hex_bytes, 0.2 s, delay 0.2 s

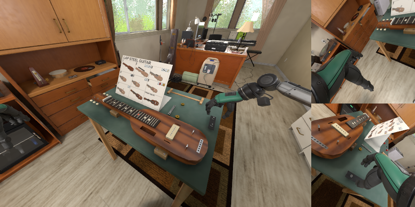R 307 366 377, 0 100 1, -87 -1 50, 54, tips 15 12 125, 23 82 126, 6 81 125, -10 40 66, -21 39 59. L -452 280 209, 1 100 1, 47 0 -88, 96, tips 15 12 123, 21 -106 124, 4 -106 125, -13 -107 122, -28 -104 102. Base. Head 0 30. Camera 1288, 0 62 78, 100 0 0

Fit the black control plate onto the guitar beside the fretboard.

7857E98768008008006D4800800800800800800800800800800800800800800800800800800800800800000800800800800800800800800800800800800800800800800800800800800
